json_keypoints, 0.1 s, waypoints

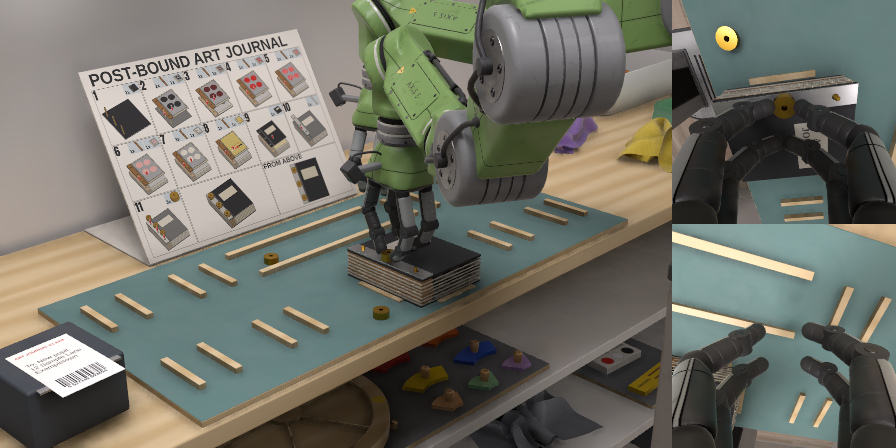R 560 -108 85, 0 0 -100, 27 -96 0, 32, tips 18 -24 147, 18 24 146, -18 24 146, -18 -24 147. L 391 27 69, 0 0 -100, 99 -16 0, 16, tips 19 16 146, 18 -16 146, -18 -7 142, -18 6 143. Base. Camera -495 939 626, 69 -62 -38, -67 -74 -2
{"right": {"points": [559.6, -107.9, 204.8, 552.7, -82.7, 84.8, 566.8, -132.6, 84.7], "thumb": [18.5, -23.9, 146.6], "index": [18.4, 24.0, 146.3], "middle": [-18.4, 23.8, 146.4], "ring": [-18.4, -23.6, 146.7]}, "left": {"points": [391.1, 26.4, 188.7, 408.7, 23.9, 68.7, 373.6, 29.5, 68.7], "thumb": [18.6, 15.6, 146.2], "index": [18.4, -15.9, 145.9], "middle": [-18.4, -6.8, 142.5], "ring": [-18.4, 6.5, 142.6]}, "base": [0.0, 0.0, 0.000]}

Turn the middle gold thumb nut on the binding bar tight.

{"right": {"points": [559.4, -107.2, 204.7, 552.5, -82.1, 84.8, 566.5, -131.8, 84.7], "thumb": [18.5, -24.0, 146.5], "index": [18.4, 24.1, 146.2], "middle": [-18.4, 23.9, 146.4], "ring": [-18.4, -23.7, 146.6]}, "left": {"points": [386.5, 28.5, 188.2, 396.1, 24.1, 68.2, 376.9, 33.4, 68.2], "thumb": [18.3, 6.5, 142.3], "index": [18.4, -4.5, 141.7], "middle": [-18.4, -4.6, 141.5], "ring": [-18.4, 4.4, 141.6]}, "base": [-0.2, -0.3, 0.000]}
